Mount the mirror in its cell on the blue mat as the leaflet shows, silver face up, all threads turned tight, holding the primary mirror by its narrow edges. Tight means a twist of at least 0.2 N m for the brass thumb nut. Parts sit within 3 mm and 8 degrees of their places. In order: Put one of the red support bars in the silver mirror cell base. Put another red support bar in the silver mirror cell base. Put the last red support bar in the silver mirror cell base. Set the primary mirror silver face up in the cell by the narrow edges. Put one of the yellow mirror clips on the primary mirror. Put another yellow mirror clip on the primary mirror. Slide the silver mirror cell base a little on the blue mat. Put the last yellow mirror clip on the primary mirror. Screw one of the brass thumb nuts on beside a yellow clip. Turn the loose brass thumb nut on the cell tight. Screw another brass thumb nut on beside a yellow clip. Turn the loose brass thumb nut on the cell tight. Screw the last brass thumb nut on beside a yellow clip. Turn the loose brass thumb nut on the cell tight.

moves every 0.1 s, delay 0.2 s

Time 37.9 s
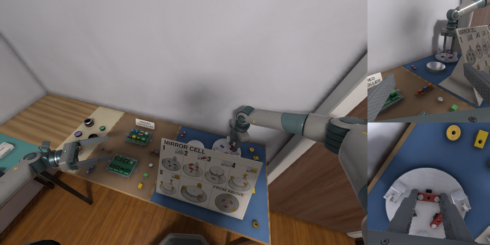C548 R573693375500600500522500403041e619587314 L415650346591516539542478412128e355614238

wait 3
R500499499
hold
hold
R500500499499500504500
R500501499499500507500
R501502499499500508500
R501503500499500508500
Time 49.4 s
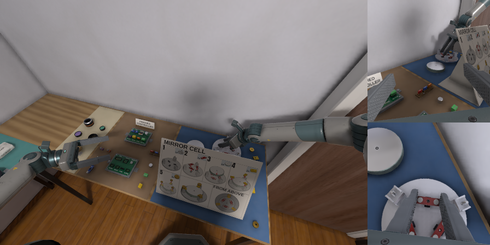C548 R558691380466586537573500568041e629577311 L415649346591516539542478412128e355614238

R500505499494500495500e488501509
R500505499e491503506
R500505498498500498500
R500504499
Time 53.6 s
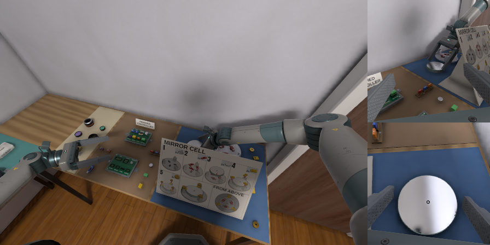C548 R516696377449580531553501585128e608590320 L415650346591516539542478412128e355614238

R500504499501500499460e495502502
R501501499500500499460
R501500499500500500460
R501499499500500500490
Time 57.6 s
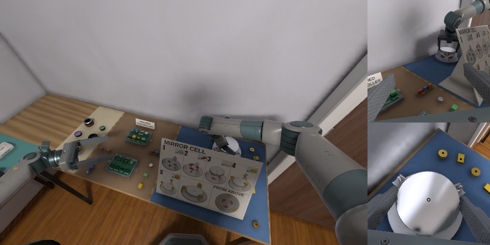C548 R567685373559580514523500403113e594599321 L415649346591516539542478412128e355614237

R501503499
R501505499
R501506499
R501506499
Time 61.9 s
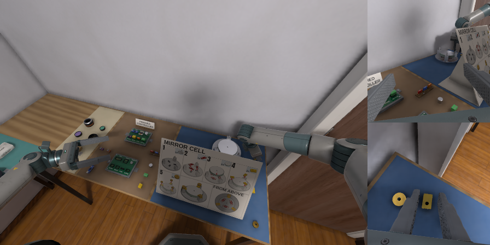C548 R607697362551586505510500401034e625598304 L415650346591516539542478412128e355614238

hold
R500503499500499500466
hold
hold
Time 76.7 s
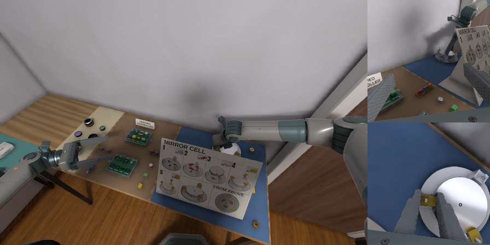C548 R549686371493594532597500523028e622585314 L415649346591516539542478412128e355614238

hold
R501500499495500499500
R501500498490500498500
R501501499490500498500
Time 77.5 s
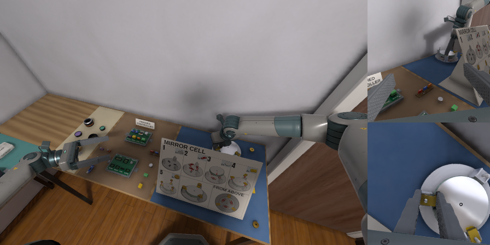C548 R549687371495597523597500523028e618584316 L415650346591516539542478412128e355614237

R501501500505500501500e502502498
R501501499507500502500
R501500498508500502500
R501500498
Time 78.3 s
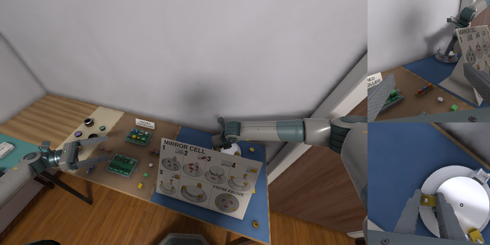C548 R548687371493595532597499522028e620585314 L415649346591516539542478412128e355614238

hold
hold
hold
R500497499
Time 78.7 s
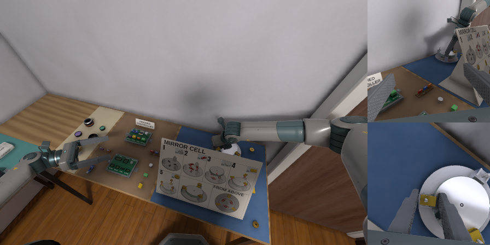C548 R549688371493595532597499522038e621585314 L415649346591516539542478412128e355614238

R500490499
R502481500500501500500
R509473506502506501500
R517471514503511501500
R525478523505517501500e507491498
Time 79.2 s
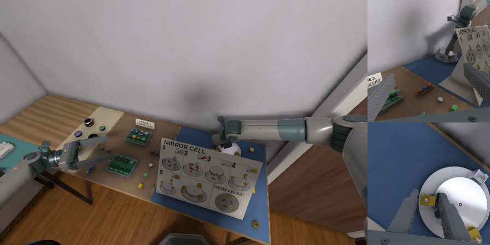C548 R549683371494595532598499521038e622583314 L415649346591516539542478412128e355614238

R530489528506521500500e503499498
R533500530507524500500e498506499
R534507530507524500500e496511499
R534510530507523499500
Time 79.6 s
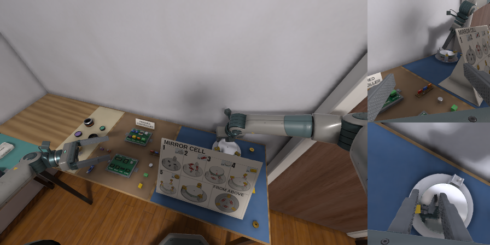C548 R558678380501592538600500500038e624582313 L415650346591516539542478412128e355614238

R533512529506521499506
R527515524505516499500
R520516517503510499500
R511513509502505499500
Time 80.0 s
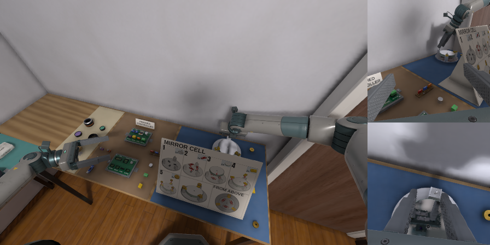C548 R568682390511590543597500475044e622586313 L415649346591516539542478412128e355614238

R506507503
R503502500501501500500
hold
R501499499
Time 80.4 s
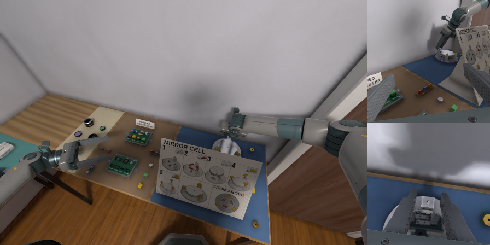C548 R571686392514589543596499471044e620588313 L415649346591516539542478412128e355614237

hold
R500503500
R501510500
R501515500
R501517499
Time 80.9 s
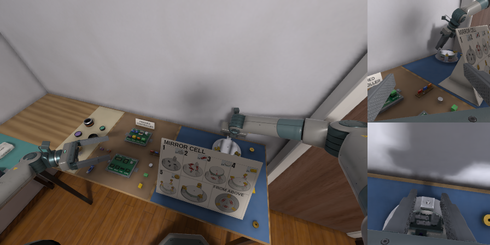C548 R571687392514589544596500471044e620589313 L415649346591516539542478412128e355614238

R500513499
hold
hold
R501500499
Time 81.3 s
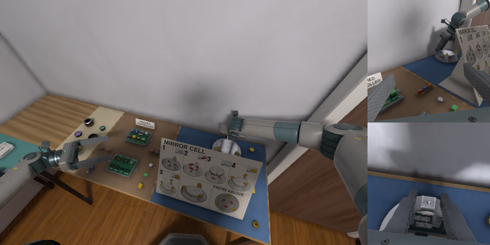C548 R571692392514589544596500471044e618592313 L415649346591516539542478412128e355614238

R501500499500500501460
R501500499500500501460
R501499499500500500461
hold
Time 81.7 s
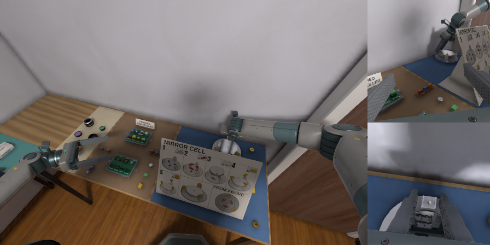C548 R571692392513589543596500471025e618592313 L415649346591516539542478412128e355614238

hold
R500499496
R499499493
R498499489e502498499
R496499484
R494500478
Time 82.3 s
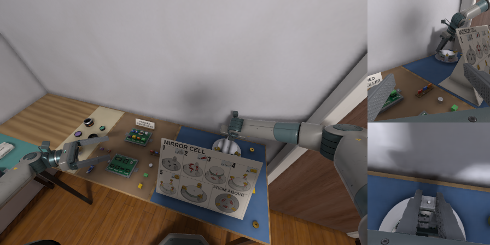C548 R571691392514589544596500471025e619592312 L415650346591516539542478412128e355614237

R493500476
R493500477
R493500479
R495500482
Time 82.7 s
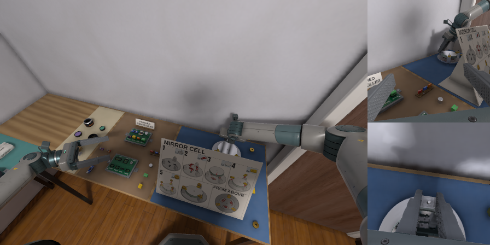C548 R569692386514589544596500471025e620592311 L415650346591516539542478412128e355614237

R495500484
hold
hold
hold
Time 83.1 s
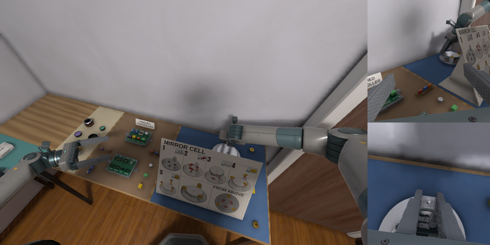C548 R568692382514589544596500471025e621593309 L415650346591516539542478412128e355614237

hold
R498500492
R497500490
hold
hold
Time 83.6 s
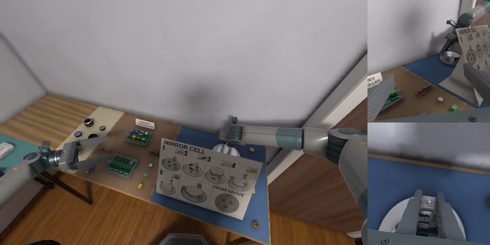C548 R568692381514589544596500471025e622593309 L415650346591516539542478412128e355614237

R500499497
R500499499
hold
R501498499
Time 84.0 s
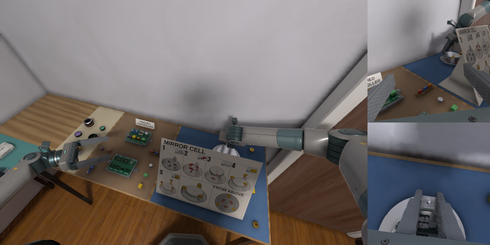C548 R567692381514589544596500471025e622593309 L415650346591516539542478412128e355614237

hold
hold
R501498499500500500515
hold
hold
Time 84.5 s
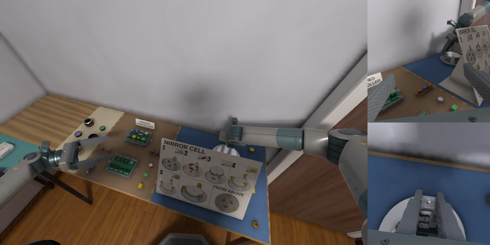C548 R567692381514589544596500471039e622593309 L415650346591516539542478412128e355614237

hold
R500495500
R501487499e503490503
R503477496500494500500
R508470489501485500500
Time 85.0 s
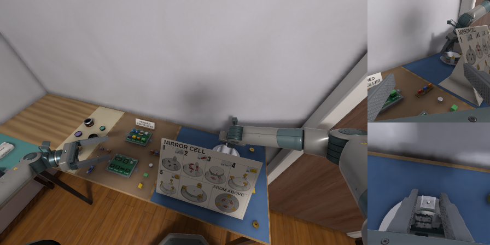C548 R567691381514589544596500471040e622593310 L415650346591516539542478412128e355614238

R514470482501474500500
R519475475501465500500
R520482472501460501500e547467466
R520488470501457501500e542468466
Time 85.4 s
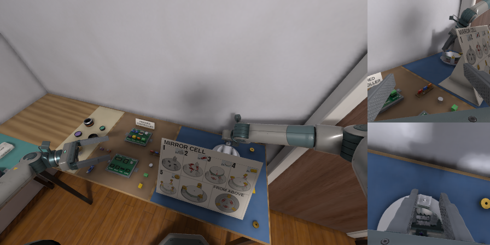C548 R570682378506589546599500488040e633584304 L415650346591516539542478412128e355614237

R518493471502457501500e536465470
R517496470502456501500
R515498472501459501500
R513498475501463501500
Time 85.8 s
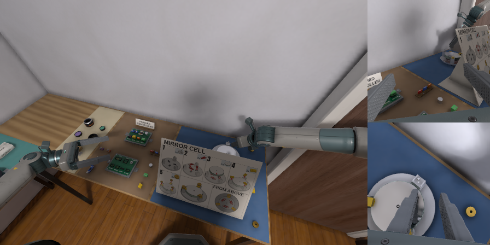C548 R576679369483588545594500535040e646573294 L415649346591516539542478412128e355614238

R511499478501467502500e499458510
R510499481501472501500e491458519
R510498486501478501500e487463522
R510499489501483500500
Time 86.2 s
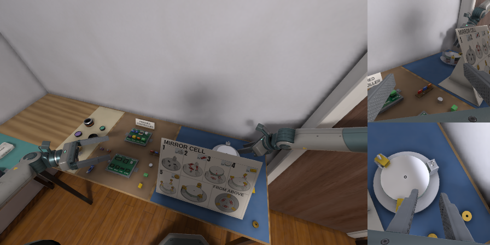C548 R580679361465587535571501571040e648561294 L415649346591516539542478412128e355614238

R508499490501485500500
R505500488500485500500
R505500487500485500500
R507500482500481501500e517530470
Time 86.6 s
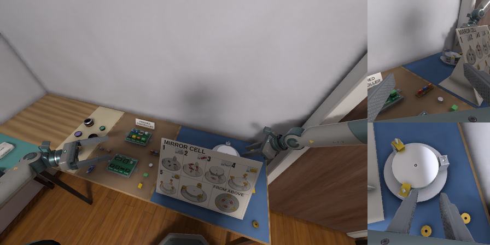C548 R583678357458586528555500583040e648557294 L415650346591516539542478412128e355614238

R512501474500474501500e518533465
R515503463500471502500e517529465
R519506451501476502500
R516511441501485501500
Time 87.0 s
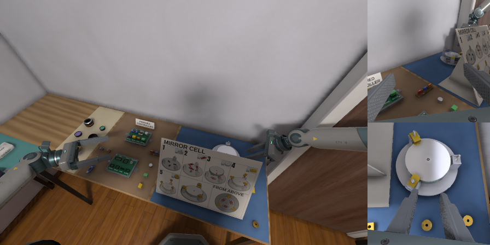C548 R586679351453586517535500594040e654566284 L415649346591516539542478412128e355614238

R509519436
R499525436500497500504
R490529442
R487529453
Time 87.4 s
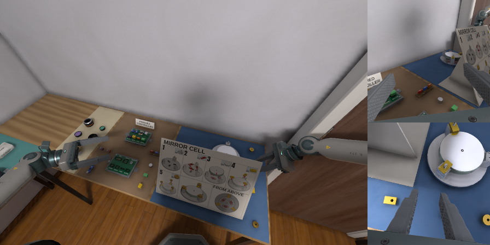C548 R590683333450586510518500598040e659569273 L415649346591516539542478412128e355614238

R489528466e497511502
R493523479
R496515490
hold
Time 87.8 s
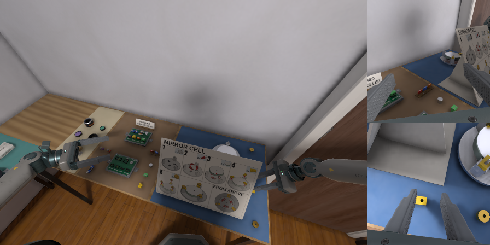C548 R587693318449586509517500598044e659572271 L415649346591516539542478412128e355614238

hold
hold
R499502498
R499505498
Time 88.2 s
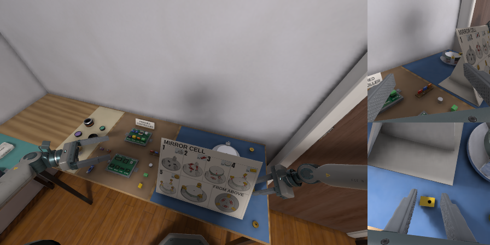C548 R587696317449586509517500598044e659573272 L415649346591516539542478412128e355614238

R499508498
R500508499
R500506500
hold
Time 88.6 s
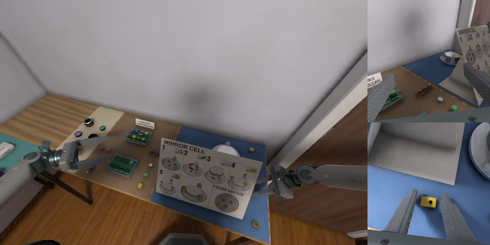C548 R586698317449586509517500598044e658574272 L415649346591516539542478412128e355614238

hold
R500499499
R500499499500500500460
R500499499500500500460
R500499499500500500467
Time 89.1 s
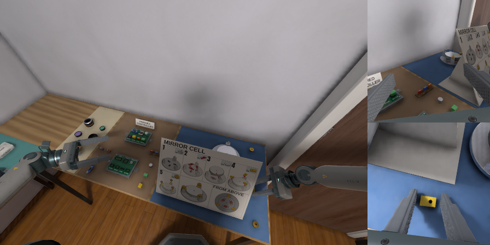C548 R586699317449586509517500598044e658575273 L415649346591516539542478412128e355614238

hold
R500498499
R500491499
R500482499e505492492
R499469502e509487485
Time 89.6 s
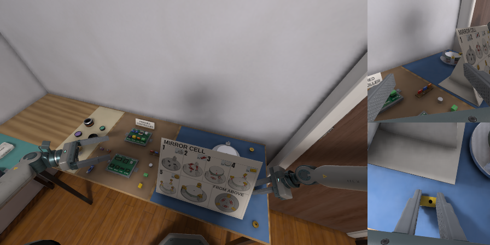C548 R586699317449586509517500598028e658575272 L415649346591516539542478412128e355614238

R498459507500501500500e509484485
R492455521500502500500e505482496
R487457535500503500500e498484512
R481466550500503501500e490489529
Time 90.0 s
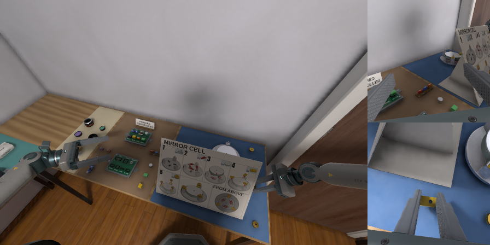C548 R586689318450586509518500598028e661570268 L415649346591516539542478412128e355614238

R479475559500503500500e484497538
R477483563500504500500e479501544
R477488564501504500500e476503545
R477490564501504500500
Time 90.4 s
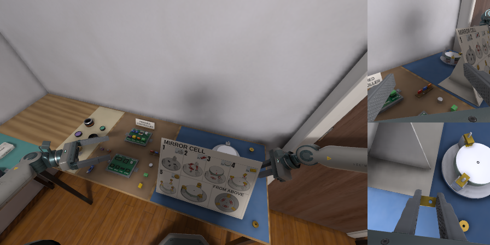C548 R580679334450586510521501598028e657568279 L415650346591516539542478412128e355614238

R477491565501504500500
R477491565501504500500
R477493565501504500500
R478498560
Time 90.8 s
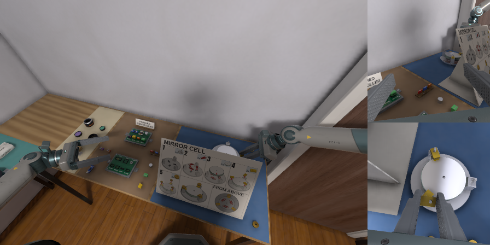C548 R572676355450586513525500597028e647569293 L415649346591516539542478412128e355614238

R481504552501503500500
R487512535
R493517519e480513517
R498515507e488509509
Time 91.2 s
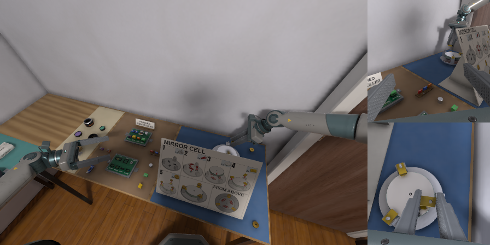C548 R565675374450586514528500596028e637574304 L415650346591516539542478412128e355614238

Re493504506
hold
hold
hold
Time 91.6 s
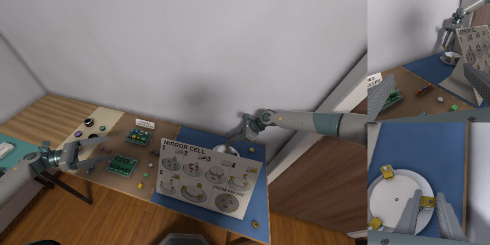C548 R564680378450585515529500596028e634575306 L415649346591516539542478412128e355614238

hold
R501500499499500499500
R501501499499501498500
R501503499
R501505499
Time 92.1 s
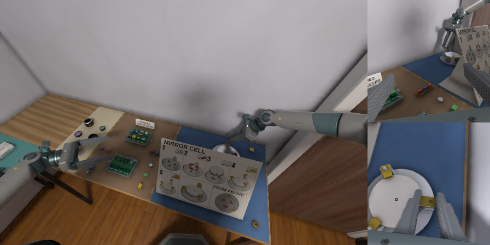C548 R564680378451586515530500596028e634575307 L415649346591516539542478412128e355614238

R501507499
R501508499
R500508499
R500507499
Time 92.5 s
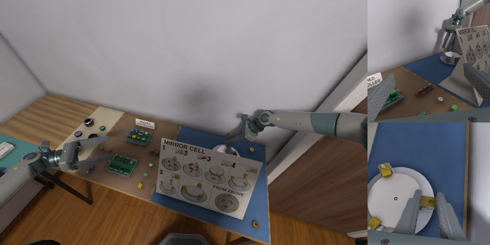C548 R564682378452586515530500595028e633576307 L415649346591516539542478412128e355614238

R500506499
R500504499
R501503498
hold
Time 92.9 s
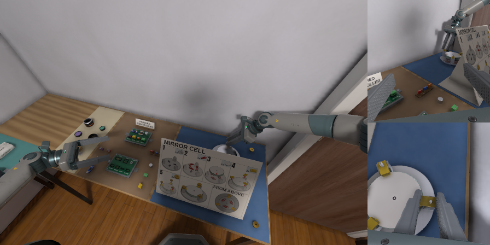C548 R564685378452586515530500595028e632578307 L415649346591516539542478412128e355614238

hold
hold
R500500499498499494500
R500501499496499489500
R501501499496499489500
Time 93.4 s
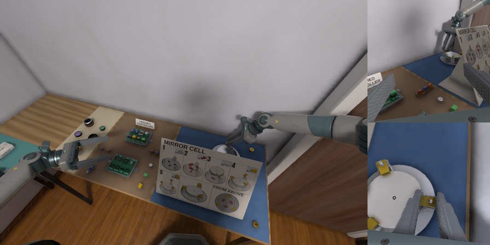C548 R564685378452586515530500595028e632578308 L415649346591516539542478412128e355614238

R501501499
R500501499
hold
R500501499501500502500
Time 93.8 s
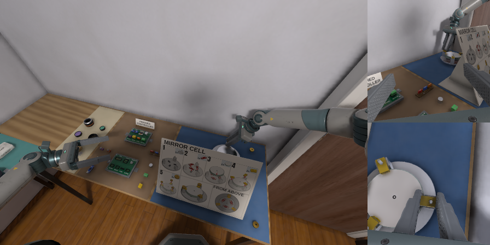C548 R564686378461592511529500596028e628574312 L415650346591516539542478412128e355614237

R500501499502500505500
R501501499502500507500
R502500499503500508500
R502500499502500506500
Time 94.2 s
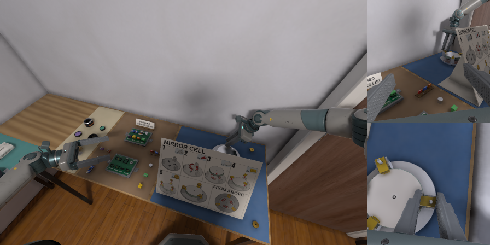C548 R564687378459590512529500596028e629576311 L415649346591516539542478412128e355614238

hold
hold
hold
hold
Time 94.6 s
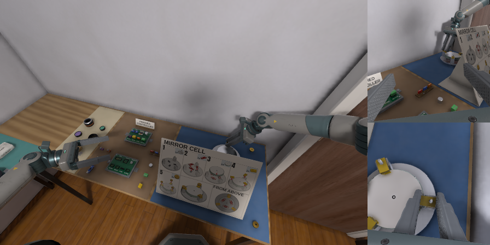C548 R564687378453587514529500596028e631579308 L415649346591516539542478412128e355614238

R501500499500500500510
hold
hold
R500498499
R500494499
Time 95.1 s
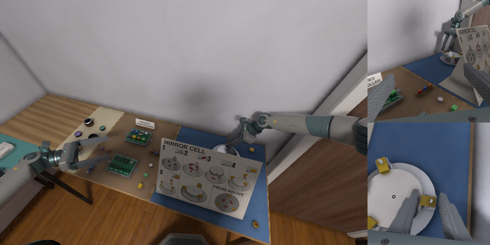C548 R564687378453587514529501596038e631579308 L415649346591516539542478412128e355614238

R500486499
R505479495500495498500
R514475487499486495500
R526481477499472490500
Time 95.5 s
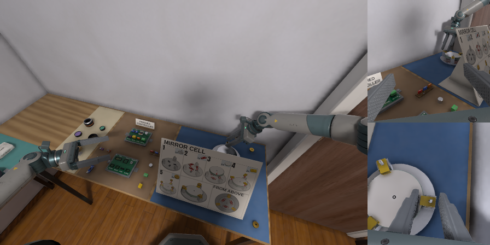C548 R565684378453587514528500596038e632577308 L415649346591516539542478412128e355614238

R536493468499459485500
R542507463500449482500
R544515462503444480500e493492509
R543520463506442480500e495491507
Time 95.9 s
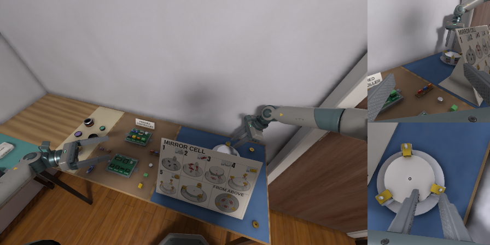C548 R574680369464593497490499600038e634572308 L415649346591516539542478412128e355614238

R543521463509442481500
R542523464511445483504
R541523465512452487500
R534523470510463491500
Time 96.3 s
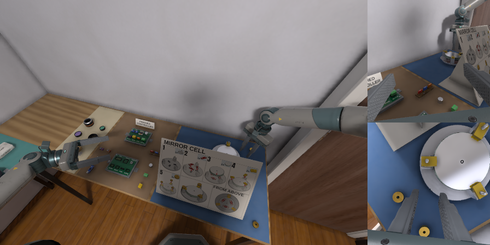C548 R589687357490599491432500573042e635569308 L415649346591516539542478412128e355614237

R524522478507476495500
R514518487504487497500
R507511494e501509497
Re501506497
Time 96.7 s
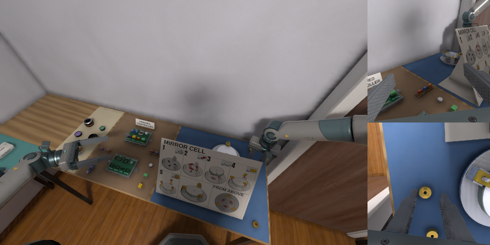C548 R597695350500600499411500545042e639570303 L415649346591516539542478412128e355614238

hold
R500499498500500500500
R500499499
hold
